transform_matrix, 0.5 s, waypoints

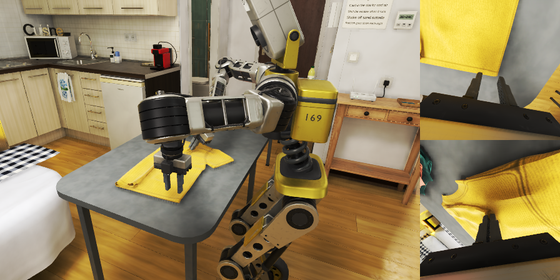R 395 -156 27, 48 -9 -87, -76 45 -47, 3. L 335 207 52, 0 0 -100, -99 10 0, 35. Base. Camera 45 860 545, 23 -88 -41, -97 -26 2
right matrix: -0.430 -0.762 0.484 0.395 -0.890 0.447 -0.087 -0.156 -0.150 -0.468 -0.871 0.027; gripper: 0.003
left matrix: -0.105 -0.994 -0.004 0.335 -0.994 0.105 0.002 0.207 -0.002 0.004 -1.000 0.052; gripper: 0.035
base: 0.000 0.000 0.000

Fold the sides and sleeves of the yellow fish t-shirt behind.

right matrix: -0.431 -0.761 0.485 0.409 -0.890 0.448 -0.087 -0.159 -0.150 -0.469 -0.870 0.026; gripper: 0.005
